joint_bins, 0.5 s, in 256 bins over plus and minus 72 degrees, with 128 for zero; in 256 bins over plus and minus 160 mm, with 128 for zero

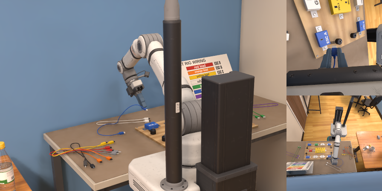R joints 6 54 67 -12 93 -90, 617 -99 951, -56 -15 -82, -83 10 55, 14. Torso joints 514. Base. Camera -1044 737 1576, 85 -43 -29, -46 -89 -3

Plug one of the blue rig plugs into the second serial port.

163 118 146 163 112 74 0 128 128 128 128
